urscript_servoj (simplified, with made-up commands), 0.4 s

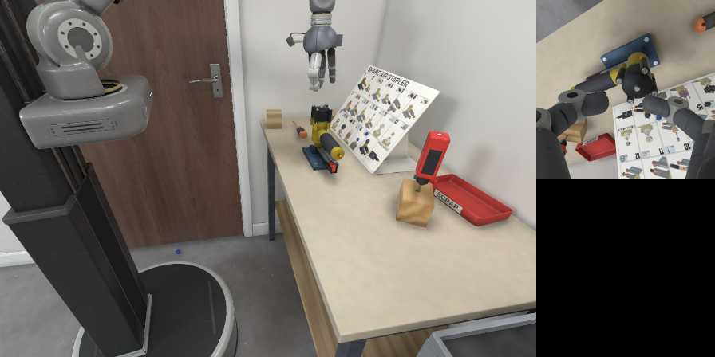R joints -31 41 -25 84 -7 71 -70, 663 118 1070, -2 -10 -99, 58 81 -9, 36, tips 0 -31 158, 30 122 160, 0 29 160, -30 124 157. Torso joints 860. Base. Camera 273 -681 1295, 22 81 -54, 96 -27 -1
servoj([-0.5330, 0.7173, -0.4441, 1.4649, -0.1233, 1.2420, -1.2186])
rq_move(195)
set_thumb([0.000, -0.031, 0.158])
set_index([0.030, 0.122, 0.160])
set_middle([0.000, 0.029, 0.160])
set_ring([-0.030, 0.124, 0.157])
set_torso([0.860])
set_base([0.000, 0.000, 0.0000])

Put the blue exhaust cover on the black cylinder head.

servoj([-0.6006, 0.5933, -0.5278, 1.6682, -0.0041, 1.1330, -0.9886])
rq_move(194)
set_index([0.030, 0.125, 0.156])
set_middle([0.000, 0.028, 0.159])
set_ring([-0.030, 0.124, 0.158])
set_base([0.000, 0.000, 0.0002])
